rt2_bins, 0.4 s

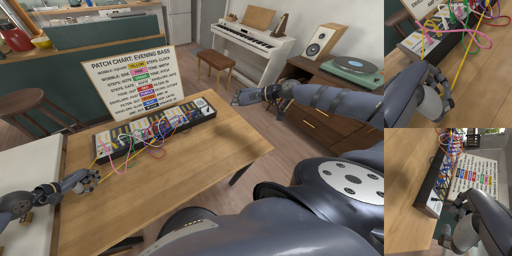R 506 -440 172, 70 -11 -71, 17 99 1, 11, tips 17 28 106, 18 65 108, 7 43 74, -10 40 66, -22 39 59. L 423 288 22, -11 -26 -96, -92 40 -1, 0, tips 18 -42 107, 19 -55 109, 7 -44 65, -10 -41 58, -21 -41 53. Base. Camera 122 -35 605, 58 -23 -78, -38 -93 0

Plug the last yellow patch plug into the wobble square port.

0 128 129 127 128 128 128 226 128 128 128 128 128 128 128 128 128 128 128 128 128 128 128 122 135 129 128 127 114 254 128 129 130 129 129 126 128 127 127 128 127 127 128 127 127 128 128 128
